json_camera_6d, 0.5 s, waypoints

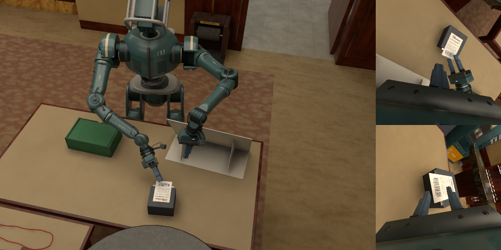R -132 258 1669, 44 89 -15, -2 -15 -99, 40. L -8 136 1581, -25 83 50, -95 -11 -28, 0. Base. Camera 1470, 2 -70 -72
{"right": {"position": [-0.132, 0.258, 1.669], "rotation": [0.900, -0.434, 0.047, -0.022, -0.151, -0.988], "gripper": 0.040}, "left": {"position": [-0.008, 0.136, 1.581], "rotation": [0.178, 0.549, -0.817, -0.953, -0.112, -0.282], "gripper": 0.000}, "base": [0.000, 0.000, 0.000]}

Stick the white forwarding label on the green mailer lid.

{"right": {"position": [-0.132, 0.258, 1.669], "rotation": [0.900, -0.434, 0.046, -0.022, -0.151, -0.988], "gripper": 0.000}, "left": {"position": [-0.008, 0.136, 1.581], "rotation": [0.178, 0.549, -0.817, -0.953, -0.112, -0.283], "gripper": 0.000}, "base": [0.000, 0.000, 0.000]}
